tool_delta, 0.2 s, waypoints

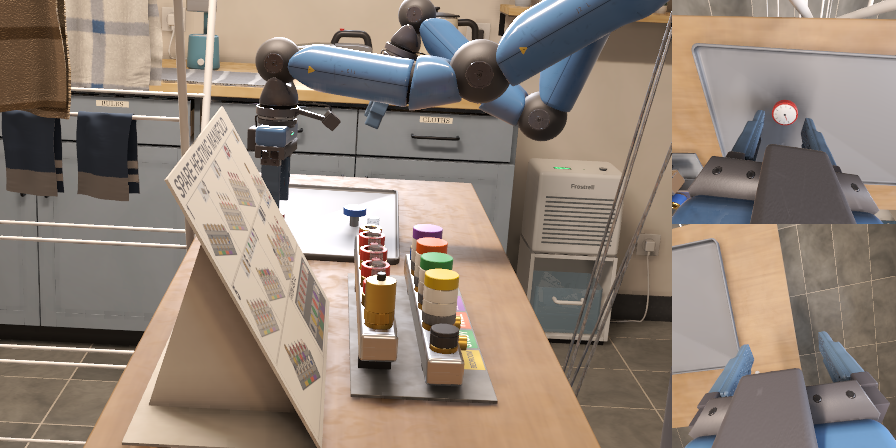R 92 345 2092, -34 94 1, 2 0 100, 94. L -80 413 1650, 1 100 -1, 18 0 98, 54. Base. Camera 1338, 1 27 96, 100 -5 0

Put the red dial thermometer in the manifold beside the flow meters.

R500499500 L501502500499501500500 B500500500
